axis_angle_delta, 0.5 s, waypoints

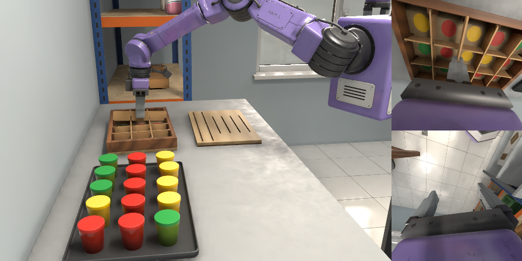R 383 -398 301, 0 0 -100, 0 100 0, 94. L 546 556 62, 2 6 -100, -93 38 0, 2. Base. Camera -524 1014 425, 79 -50 -35, -53 -85 -1

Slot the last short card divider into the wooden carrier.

right position: 0.0 0.0 0.0
left position: 0.1 0.2 -1.5; rotation: -0.92 0.38 0.02 3.6; gripper: 0.0
base: 0.0 0.0 0.0
